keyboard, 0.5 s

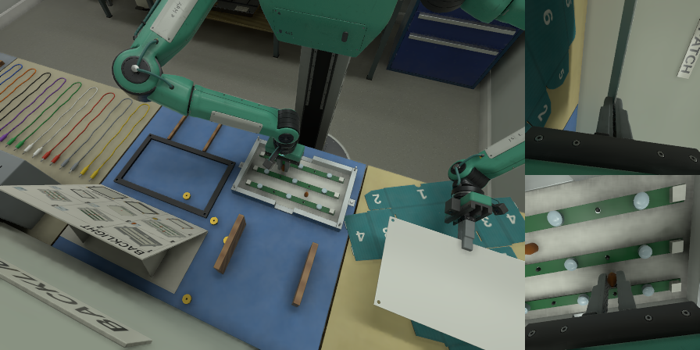R 46 760 459, 0 100 0, -93 0 38, 13. L 469 653 164, -37 0 -93, 1 -100 0, 1. Base. Camera 1549, -3 87 49, 100 3 0

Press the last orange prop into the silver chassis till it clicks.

R> f16 x13 L> x1
